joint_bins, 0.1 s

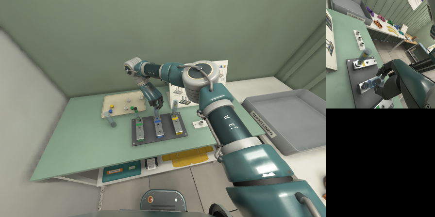R joints 94 -7 -109 51 -72 115 3, 539 49 1021, -1 0 -100, -61 -79 1, 24, tips 15 26 124, 24 66 126, 6 66 125, -10 41 57, -21 41 52. Torso joints 759. Base. Camera 131 1 1476, 64 1 -77, 2 -100 0

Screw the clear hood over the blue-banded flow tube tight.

123 132 136 120 139 126 162 26 128 128 128 128 128 128 128 128 128 128 128 128 128 128 128 129 128 128 128
